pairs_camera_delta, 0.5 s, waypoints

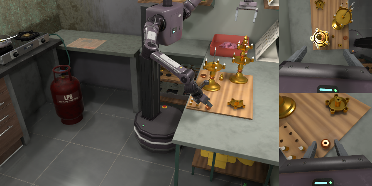R 433 64 1653, 62 45 64, 47 43 -77, 53. L 744 -514 1826, -13 97 21, -89 -21 41, 110. Base. Camera 1763, -4 -86 -51

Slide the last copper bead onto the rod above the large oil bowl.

R: position x=+10 y=+23 z=+20 rotation rx=+0.2 ry=-0.1 rz=+0.0 grip=-40 | L: position x=+0 y=+0 z=+0
